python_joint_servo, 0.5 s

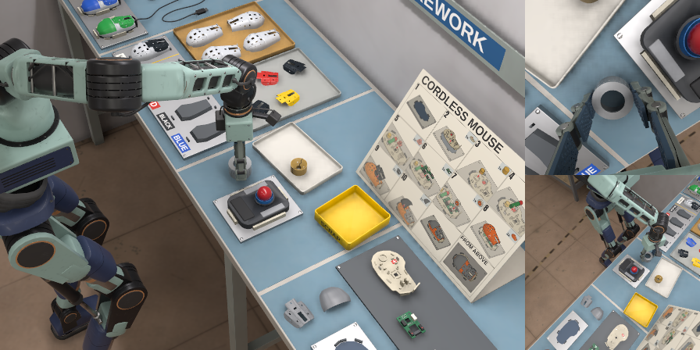R joints 74 64 63 109 -71 58 -129, 442 -223 30, 1 0 -100, -47 -88 0, 53. Torso joints 387. Camera -140 -1243 1334, 35 56 -75, 85 -53 0
arm.servo_j([1.294, 1.116, 1.096, 1.903, -1.240, 1.008, -2.248])
arm.gripper.move(0.053)
torso.move(0.387)

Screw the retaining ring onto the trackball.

arm.servo_j([1.340, 1.058, 1.177, 1.904, -1.163, 1.070, -2.303])
arm.gripper.move(0.044)
